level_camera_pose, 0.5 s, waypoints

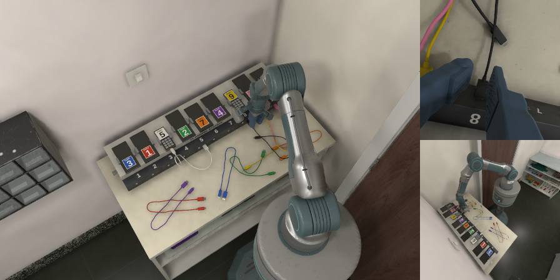R 150 1542 921, -5 100 -3, -83 -6 -55, 22. Base. Camera 2403, -3 88 48, 100 3 0
R537885480495600497417494445022 B500500500

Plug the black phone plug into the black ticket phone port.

R538894480496600498417495445022
